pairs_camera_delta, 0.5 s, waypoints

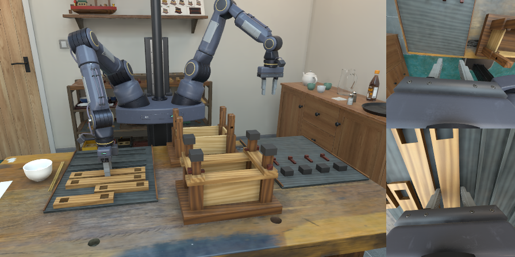R -339 174 1108, 1 94 33, -18 -33 93, 48. L 361 -174 1325, 0 94 33, -98 6 -17, 40. Base. Camera 562, 0 -94 -34

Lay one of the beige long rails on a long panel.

R: position x=+0 y=-8 z=-2 rotation rx=+0.0 ry=-0.1 rz=+0.2 grip=-15 | L: position x=+0 y=+0 z=+0 rotation rx=+0.1 ry=+0.0 rz=+0.0 | base forward=+0 left=+0 turn_left=+0.0
